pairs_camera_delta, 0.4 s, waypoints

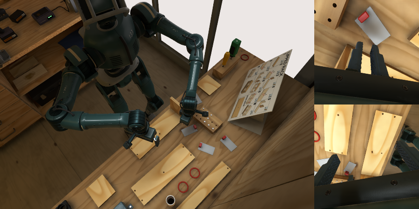R -54 159 938, 9 49 87, -92 -29 26, 110. L 170 96 1154, 9 49 87, -49 78 -39, 16. Base. Camera 1147, -8 -48 -87

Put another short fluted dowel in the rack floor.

R: position x=+0 y=+0 z=+0 | L: position x=+94 y=-56 z=+3 rotation rx=-1.0 ry=-5.8 rz=-10.1 | base forward=+0 left=+0 turn_left=+0.0
